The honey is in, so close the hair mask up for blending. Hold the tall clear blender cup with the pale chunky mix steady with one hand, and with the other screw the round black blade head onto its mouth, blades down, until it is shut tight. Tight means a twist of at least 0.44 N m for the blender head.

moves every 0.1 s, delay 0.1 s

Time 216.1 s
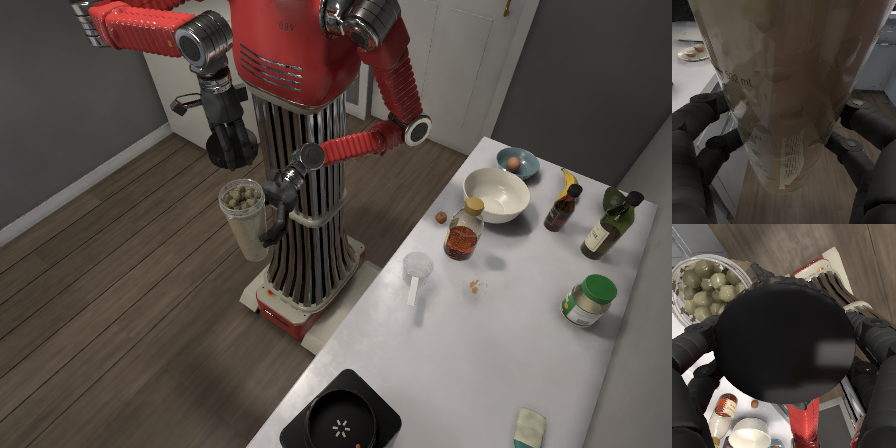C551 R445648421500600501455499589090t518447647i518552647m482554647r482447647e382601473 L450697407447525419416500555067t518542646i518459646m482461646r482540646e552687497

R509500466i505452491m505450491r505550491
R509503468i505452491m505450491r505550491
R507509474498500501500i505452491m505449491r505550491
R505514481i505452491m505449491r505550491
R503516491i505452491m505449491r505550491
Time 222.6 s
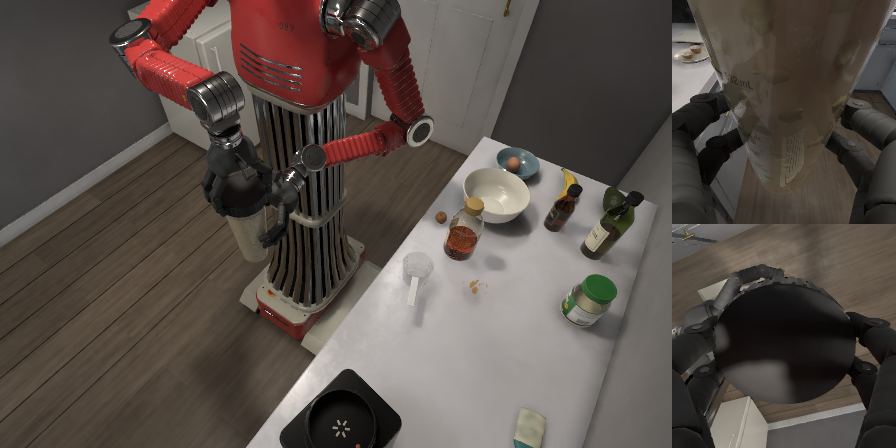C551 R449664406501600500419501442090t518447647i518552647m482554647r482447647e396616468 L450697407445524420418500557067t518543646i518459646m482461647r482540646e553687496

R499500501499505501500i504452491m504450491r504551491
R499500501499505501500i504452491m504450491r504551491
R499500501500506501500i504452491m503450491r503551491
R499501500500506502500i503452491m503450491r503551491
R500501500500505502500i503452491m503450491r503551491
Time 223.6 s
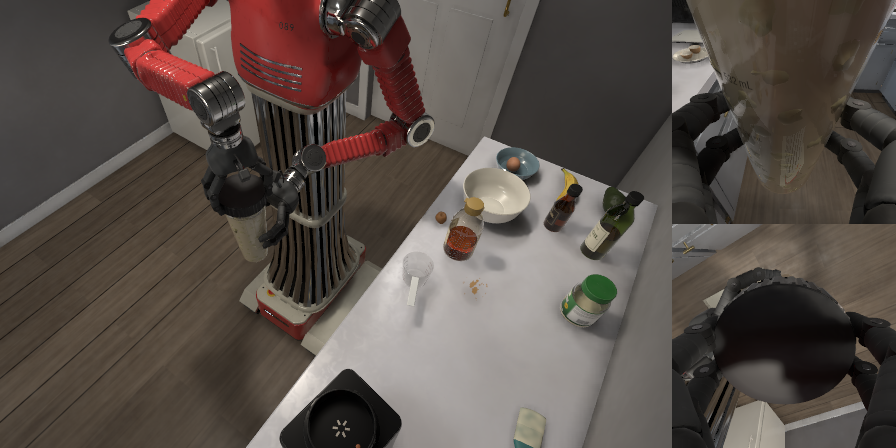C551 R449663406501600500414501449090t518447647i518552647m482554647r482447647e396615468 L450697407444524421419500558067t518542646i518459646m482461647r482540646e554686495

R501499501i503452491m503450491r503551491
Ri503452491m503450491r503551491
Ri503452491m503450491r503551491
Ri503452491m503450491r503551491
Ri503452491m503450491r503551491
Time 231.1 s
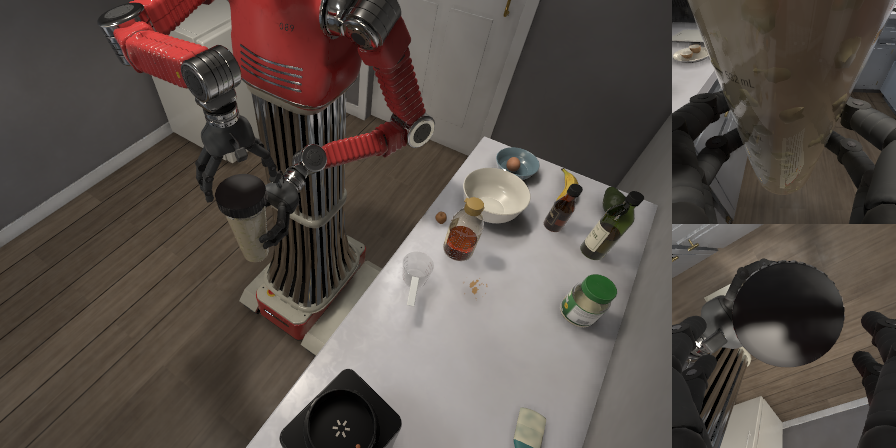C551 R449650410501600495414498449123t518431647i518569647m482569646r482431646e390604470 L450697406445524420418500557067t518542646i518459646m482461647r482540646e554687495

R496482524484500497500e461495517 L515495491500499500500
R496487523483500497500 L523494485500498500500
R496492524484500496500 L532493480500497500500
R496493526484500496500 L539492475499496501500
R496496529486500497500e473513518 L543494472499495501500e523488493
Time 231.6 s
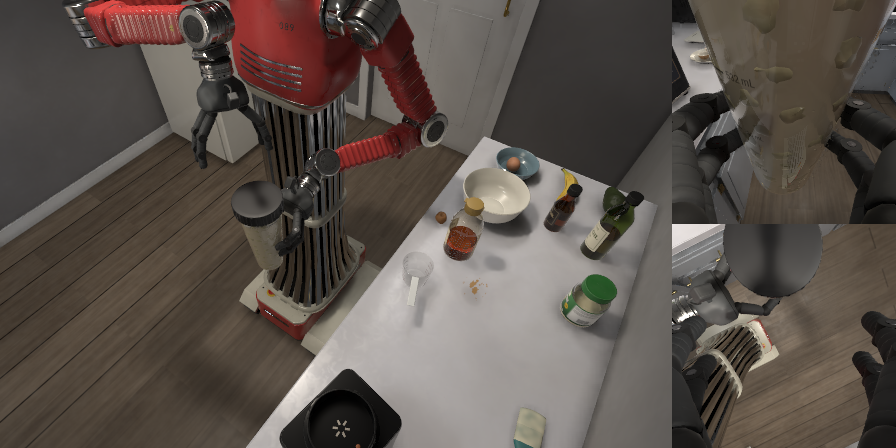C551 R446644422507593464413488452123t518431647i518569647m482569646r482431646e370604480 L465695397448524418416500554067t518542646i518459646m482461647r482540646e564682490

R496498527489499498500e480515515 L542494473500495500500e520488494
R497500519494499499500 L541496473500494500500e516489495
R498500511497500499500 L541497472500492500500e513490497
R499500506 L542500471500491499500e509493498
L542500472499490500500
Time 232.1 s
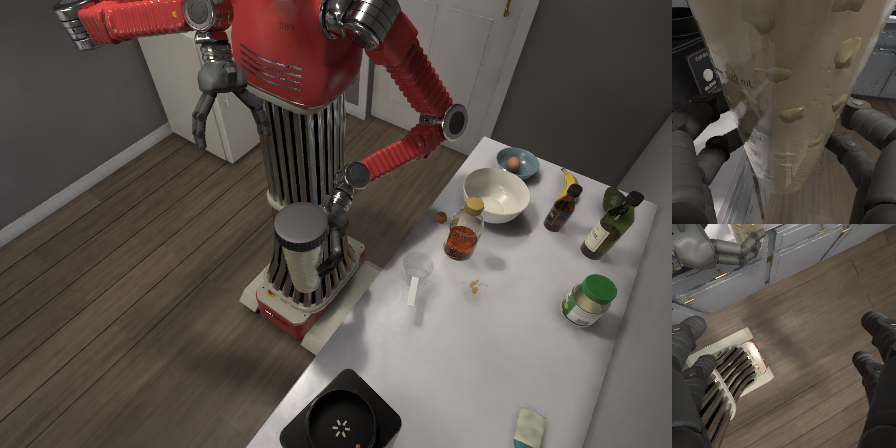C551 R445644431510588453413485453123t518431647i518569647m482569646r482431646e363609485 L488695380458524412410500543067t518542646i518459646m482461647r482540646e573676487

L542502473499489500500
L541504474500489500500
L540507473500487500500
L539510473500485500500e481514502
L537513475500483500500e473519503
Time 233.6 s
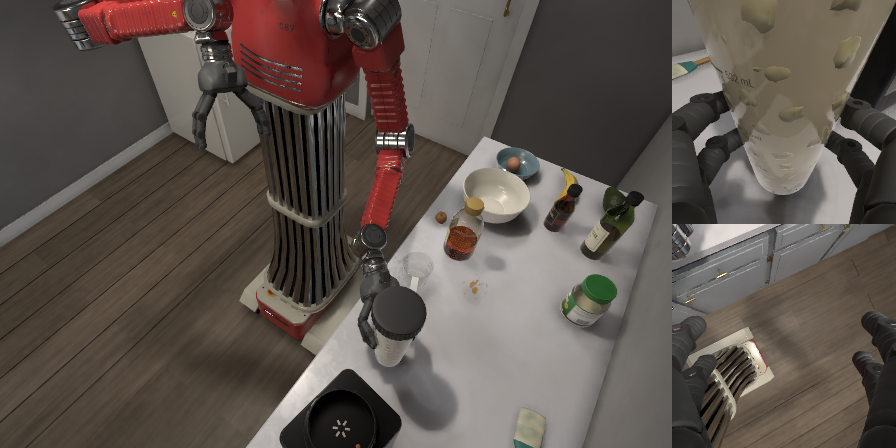C551 R445644431510588454413485453123t518431647i518569647m482569646r482431646e363609485 L530723351518524405402499481067t518542646i518459646m482461647r482540646e540692485

L500503502
L500500502
hold
hold
hold
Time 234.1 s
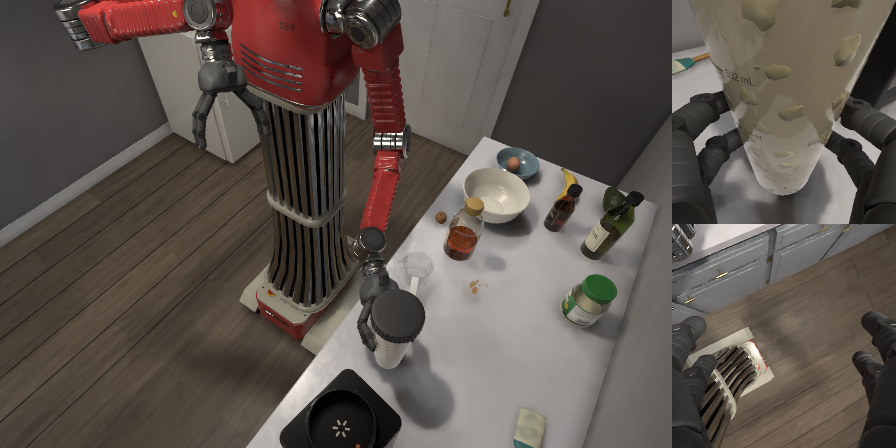C551 R445644431510588454413485453123t518431647i518569647m482569646r482431646e363609485 L530724351518524405402500481067t518542646i518459646m482461647r482540646e539692485

hold
hold
hold
hold
hold
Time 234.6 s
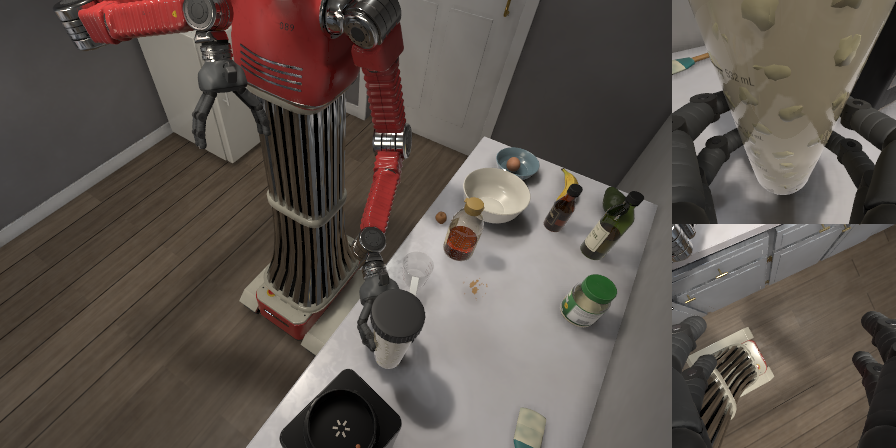C551 R445644431510588454413485453123t518431647i518569647m482569646r482431646e363609485 L530724351518524405402500481067t518542646i518459646m482461647r482540646e539692485

hold
hold
hold
hold
hold
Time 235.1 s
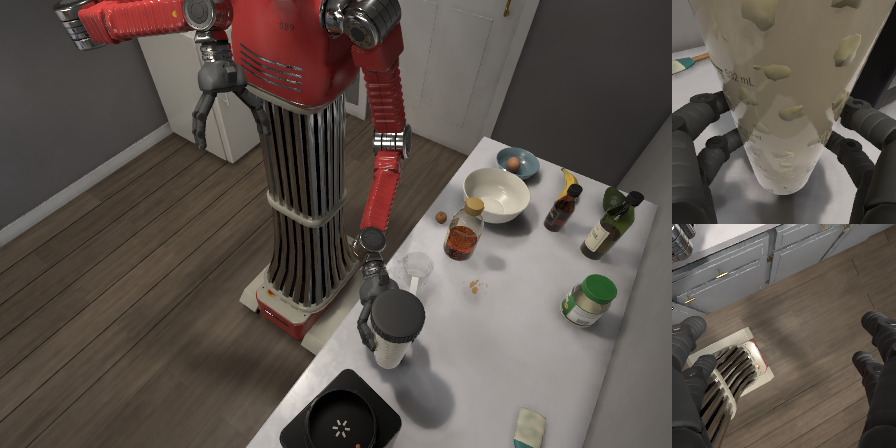C551 R445644431510588454413485453123t518431647i518569647m482569646r482431646e363609485 L530724351518524405402500482067t518542646i518459646m482461647r482540646e539692485

hold
hold
hold
hold
hold
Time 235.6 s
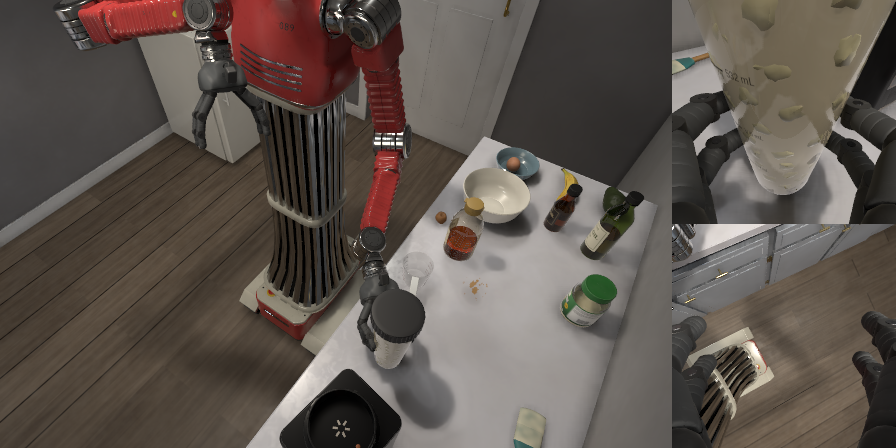C551 R445644431510588454413485453123t518431647i518569647m482569646r482431646e363609485 L530724351518524405402500482067t518542646i518459646m482461647r482540646e539692485

hold
hold
hold
hold
hold
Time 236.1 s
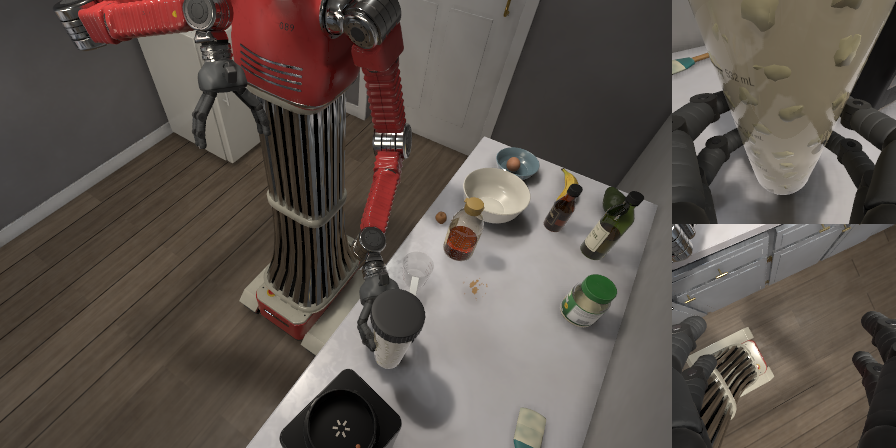C551 R445644431510588454413485453123t518431647i518569647m482569646r482431646e363609485 L530724351518524405402500482067t518542646i518459646m482461647r482540646e539692485

hold
hold
hold
hold
hold
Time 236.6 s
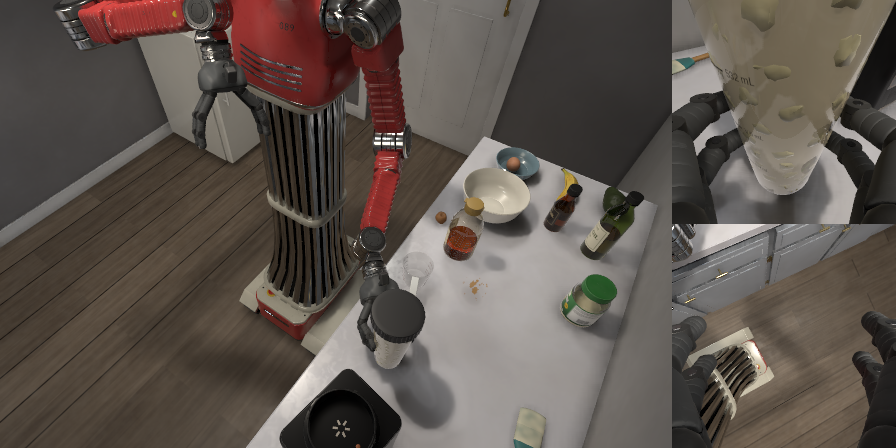C551 R445644431510588454413485453123t518431647i518569647m482569646r482431646e363609485 L530724351518524405402500482067t518542646i518459646m482461647r482540646e539692485

hold
hold
hold
hold
hold
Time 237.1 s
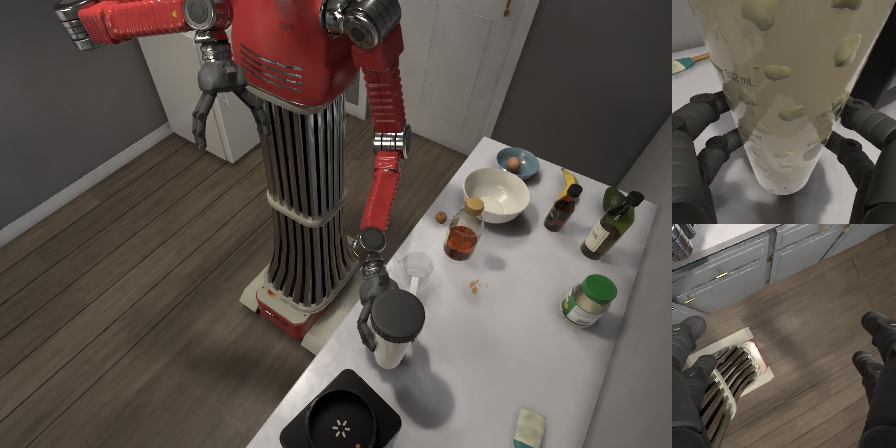C551 R445644431510588454413485453123t518431647i518569647m482569646r482431646e363609485 L530724351518524405402500482067t518542646i518459646m482461647r482540646e539692485

hold
hold
hold
hold
hold
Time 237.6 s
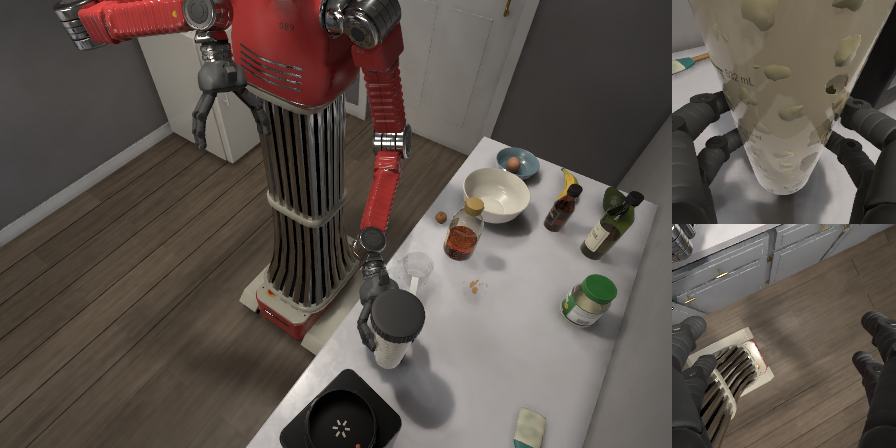C551 R445644431510588454413485453123t518431647i518569647m482569646r482431646e363609485 L530724351518524405402500482067t518542646i518459646m482461647r482540646e539692485

hold
hold
hold
hold
hold
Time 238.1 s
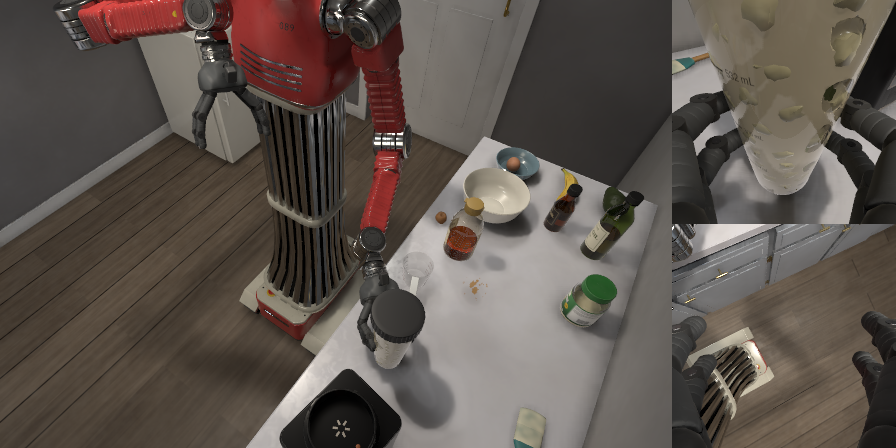C551 R445644431510588454413485453123t518431647i518569647m482569646r482431646e363609485 L530724351518524405402500482067t518542646i518459646m482461647r482540646e539692485

hold
hold
hold
hold
hold
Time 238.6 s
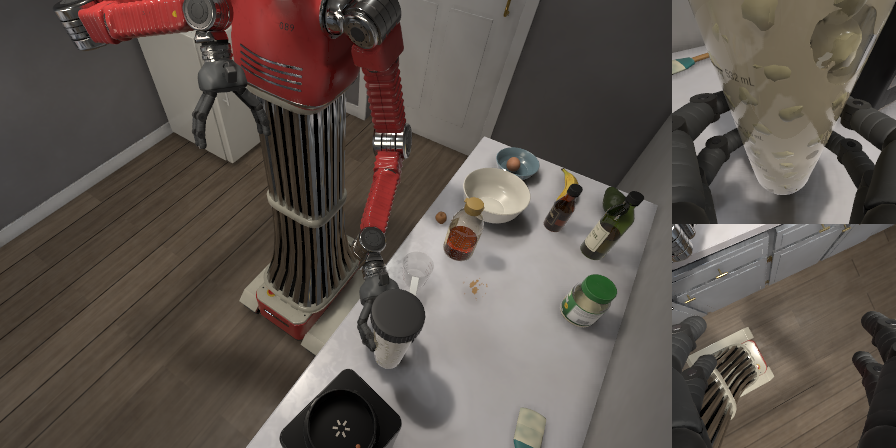C551 R445644431510588454413485453123t518431647i518569647m482569646r482431646e363609485 L530724351518524405402500482067t518542646i518459646m482461647r482540646e539692485

L500497501
hold
hold
hold
hold
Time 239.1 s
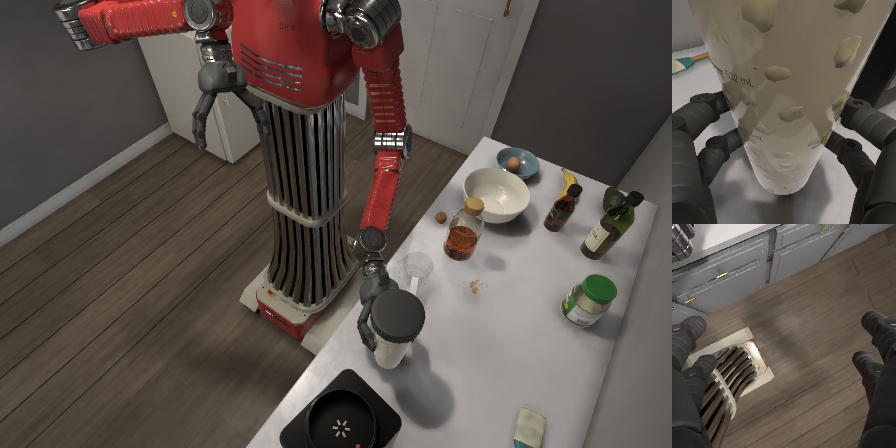C551 R445644431510588454413485453123t518431647i518569647m482569646r482431646e363609485 L530724351518524405402500481067t518542646i518459646m482461647r482540646e540692485

hold
hold
hold
hold
L500498501t500467492i500549483m500547482r500452482
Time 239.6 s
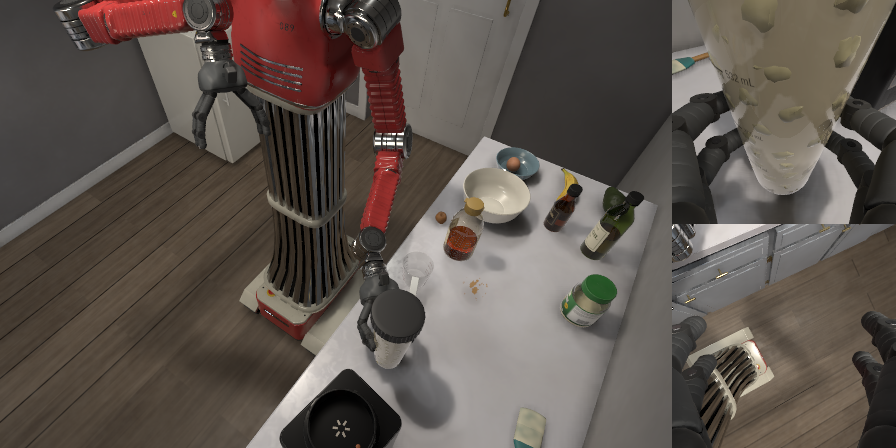C551 R445644431510588454413485453123t518431647i518569647m482569646r482431646e363609485 L530724351518524405402500481067t518542646i518459646m482461647r482540646e540692485

Lt500480497i500532493m500531493r500469493
Lt500502501i500502501m500500501r500499501
Lt500514500i500485500m500483500r500516500
Lt501515500i500483500m500480500r500518500
Lt501512499i500483499m500482498r500517499
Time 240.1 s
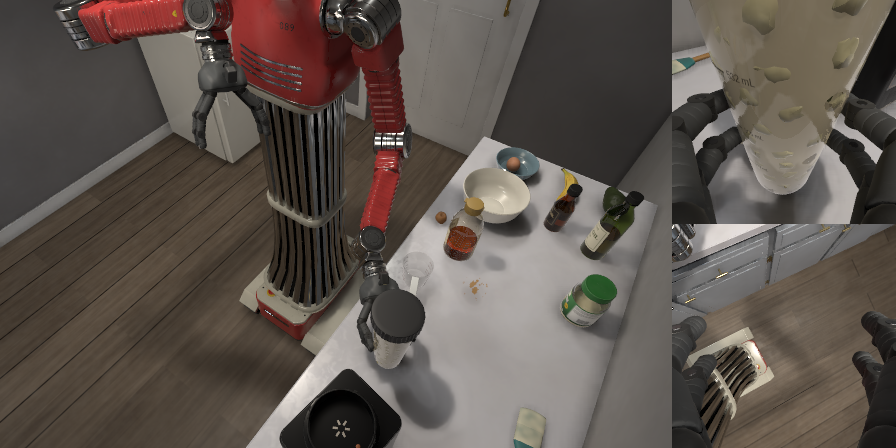C551 R445644431510588454413485453123t518431647i518569647m482569646r482431646e363609485 L530723351518524405402499481090t518554647i518448647m482449648r482552647e540692485

Lt500504500i500494499m500493499r500506499
Lt499500500m500500499
Lt500499500i500502500m500502500r500499500
hold
hold
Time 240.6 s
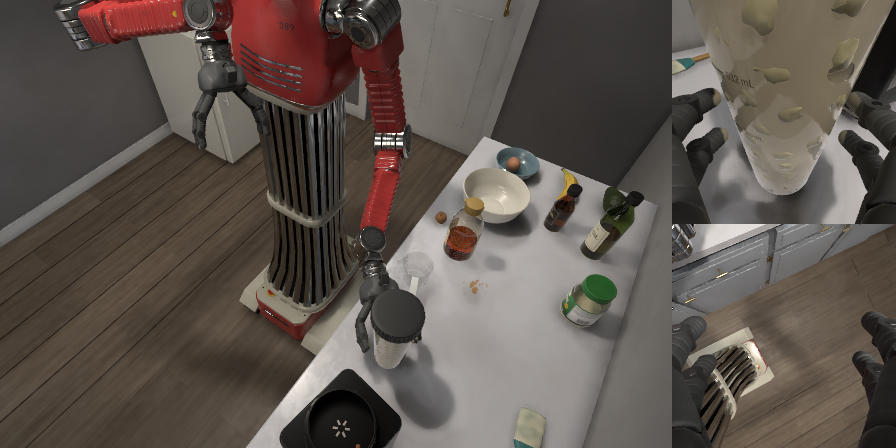C551 R445644431510588454413485453123t518431647i518569647m482569646r482431646e363609485 L530723351518524405402499481098t518557647i518442646m482443646r482558647e540692485

hold
hold
hold
L500498502
L500495505
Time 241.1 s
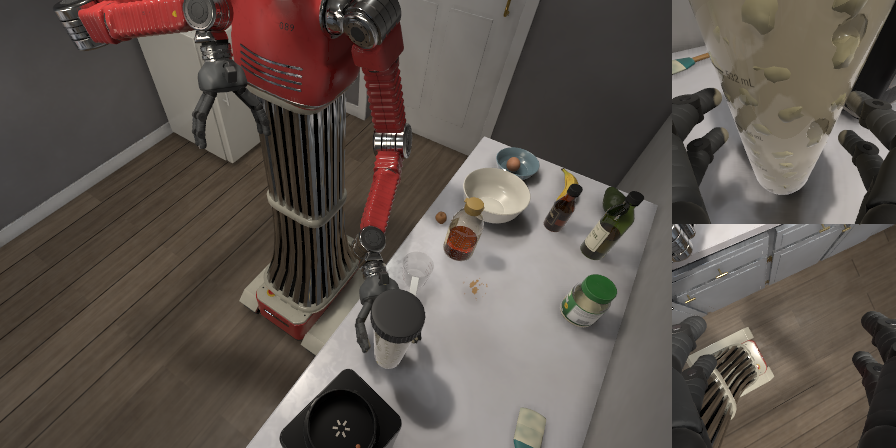C551 R445644431510588454413485453123t518431647i518569647m482569646r482431646e363609485 L530723351518524405402499481098t519557646i518443646m482443646r482557647e540692485

L499488510
L497477519
L495469526
L494468530
L495469531
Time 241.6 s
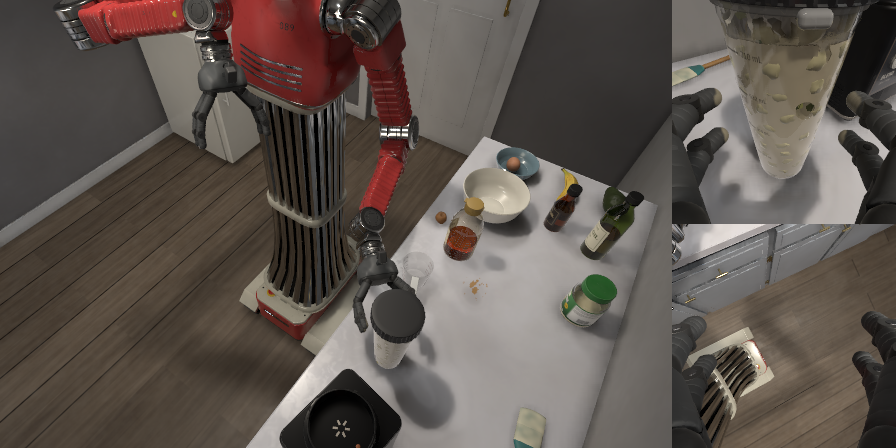C551 R445644431510588454413485453123t518431647i518569647m482569646r482431646e363609485 L528711362518524405402499481098t519557646i518443646m482443646r482557647e546690495

L494470532
L494473531
L495477527
L496482520
L498488512
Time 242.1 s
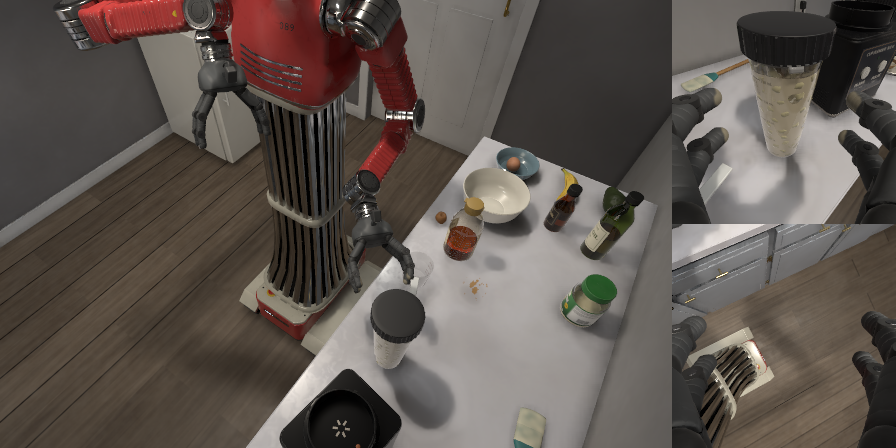C551 R445644431510588454413485453123t518431647i518569647m482569646r482431646e363609485 L525698377518524405402499481098t519557646i518443646m482443646r482557647e550685508

L499493507
hold
hold
hold
hold
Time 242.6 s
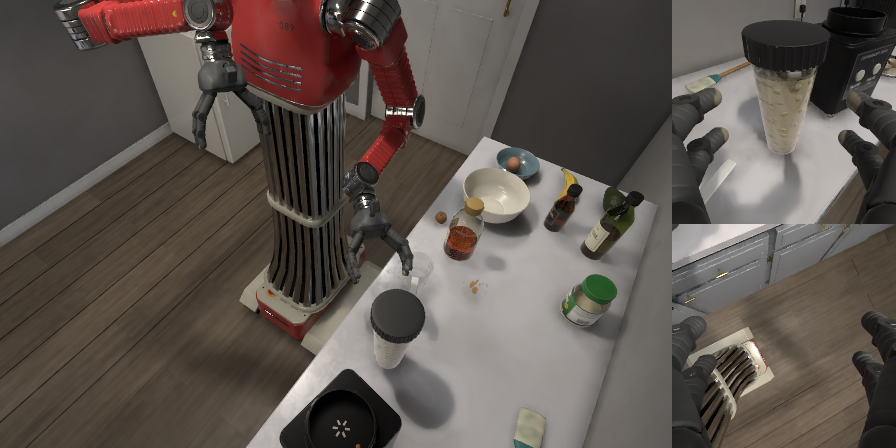C551 R445644431510588454413485453123t518431647i518569647m482569646r482431646e363609485 L525697379518524405402499481098t519557646i518443646m482443646r482557647e550685509

hold
hold
hold
hold
hold
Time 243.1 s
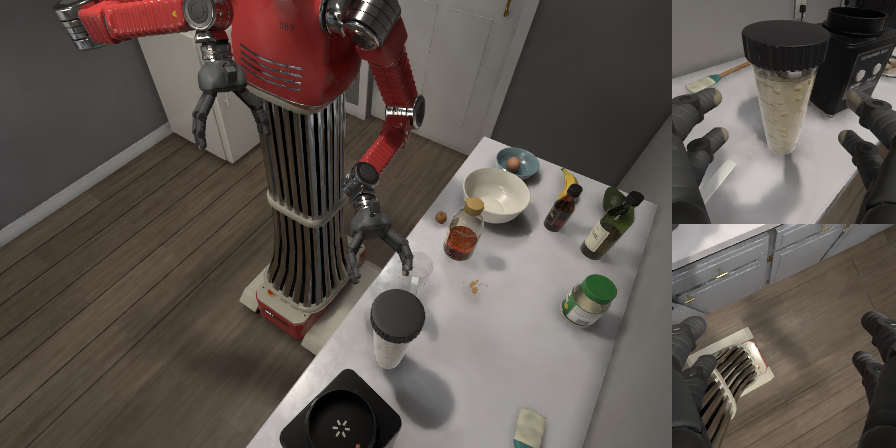C551 R445644431510588454413485453123t518431647i518569647m482569646r482431646e363609485 L525697379518524405402499481098t519557646i518443646m482443646r482557647e550685509

hold
hold
hold
hold
hold
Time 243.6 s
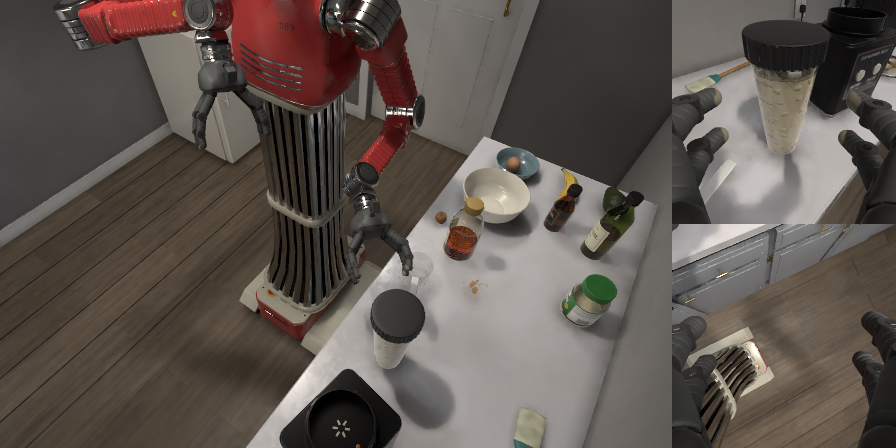C551 R445644431510588454413485453123t518431647i518569647m482569646r482431646e363609485 L525697379518524405402499481098t519557646i518443646m482443646r482557647e550685509

hold
hold
hold
hold
hold
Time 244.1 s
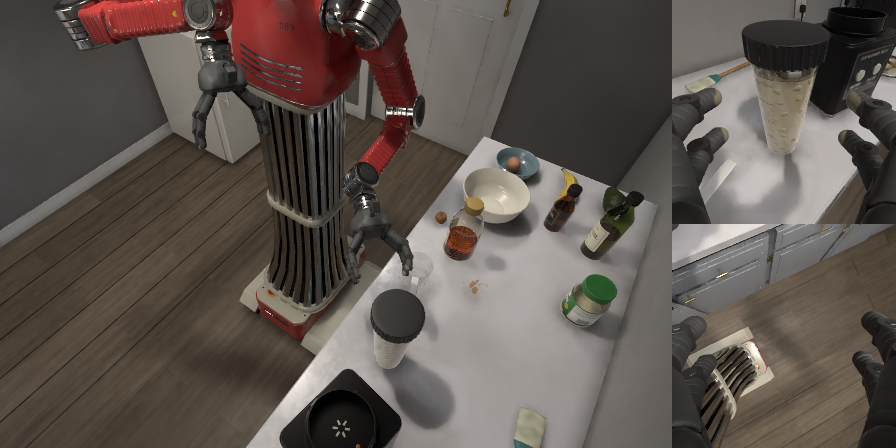C551 R445644431510588454413485453123t518431647i518569647m482569646r482431646e363609485 L525697379518524405402499481098t519557646i518443646m482443646r482557647e550685509

hold
hold
hold
hold
hold
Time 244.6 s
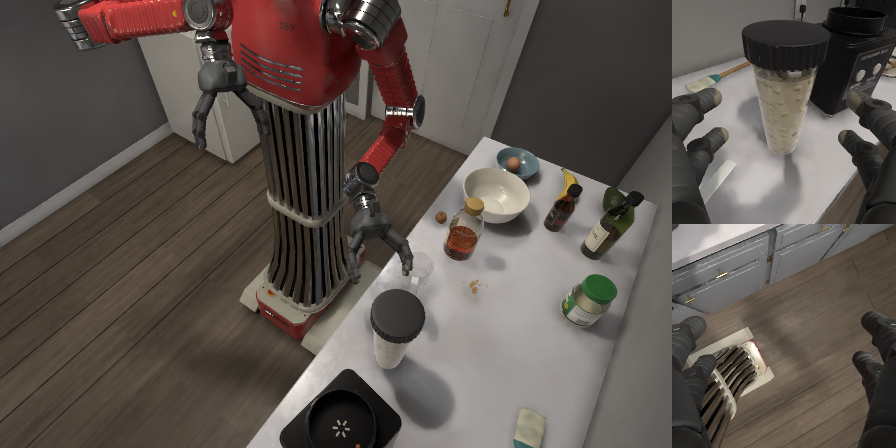C551 R445644431510588454413485453123t518431647i518569647m482569646r482431646e363609485 L525697379518524405402499481098t519557646i518443646m482443646r482557647e550685509

hold
hold
hold
hold
hold
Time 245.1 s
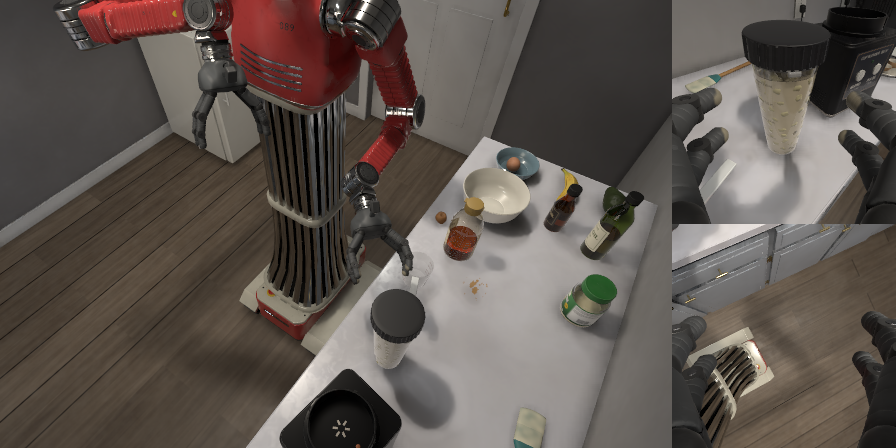C551 R445644431510588454413485453123t518431647i518569647m482569646r482431646e363609485 L525697379518524405402499481098t519557646i518443646m482443646r482557647e550685509

done
